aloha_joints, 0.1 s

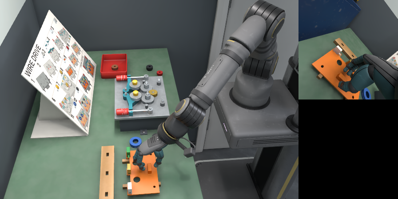R joints -58 28 -18 103 -38 28 74, 463 295 862, 0 0 -100, 100 1 0, 25, tips 12 21 104, 20 58 106, 6 58 105. Torso joints 484. Base. Camera 507 832 1583, -6 -75 -66, -100 8 0
[-1.019, 0.490, -0.312, 1.794, -0.655, 0.486, 1.294, 0.31, 0.012, 0.021, 0.104, 0.020, 0.058, 0.106, 0.006, 0.058, 0.105, 0.484, 0.000, 0.000, 0.000]

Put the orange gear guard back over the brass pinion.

[-1.030, 0.517, -0.328, 1.804, -0.671, 0.453, 1.326, 0.31, 0.012, 0.020, 0.104, 0.020, 0.058, 0.106, 0.006, 0.058, 0.105, 0.484, 0.000, 0.000, 0.000]
